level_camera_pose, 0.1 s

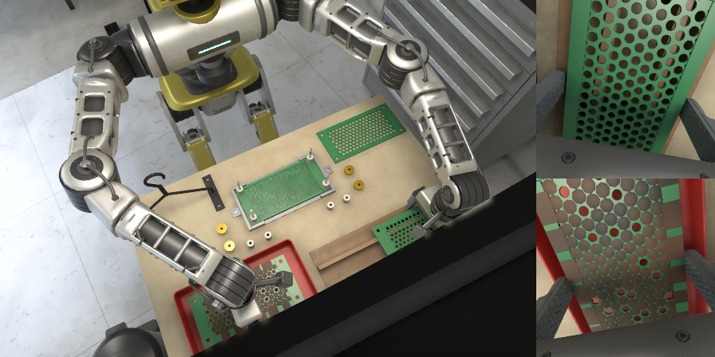R -87 777 95, 0 100 0, 41 0 -91, 105. L 322 821 256, 0 100 0, -42 0 91, 110. Base. Camera 850, -5 90 43, 100 5 0
R478694274500600500541500409105 L581705314500600500458500591110 B500500500

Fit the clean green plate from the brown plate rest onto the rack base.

R478694274500600500541500409095
